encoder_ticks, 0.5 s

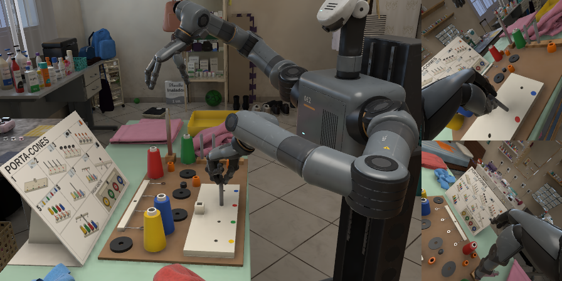R joints 75 105 -44 106 -81 80 -154, 496 -296 341, 0 0 -100, 100 0 0, 96, tips 17 -13 122, 29 106 123, 6 107 125, -18 107 121. L joints 67 63 -58 126 -110 56 -147, 419 -23 115, 3 -9 -100, -66 74 -9, 3, tips 16 -40 123, 25 -62 125, 6 -57 123, -14 -43 57. Torso joints 554. Camera 748 889 623, -29 -88 -37, -95 32 -3
2902,3240,1546,3252,1130,2953,299,96,17,-13,122,29,106,123,6,107,125,-18,107,121,2807,2762,1383,3477,792,2690,377,3,16,-40,123,25,-62,125,6,-57,123,-14,-43,57,554

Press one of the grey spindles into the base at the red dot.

2902,3240,1546,3253,1130,2953,299,96,17,-13,122,29,106,124,6,107,125,-18,107,121,2820,2766,1394,3473,820,2699,364,24,16,-29,124,25,-69,125,6,-68,124,-14,-42,63,554
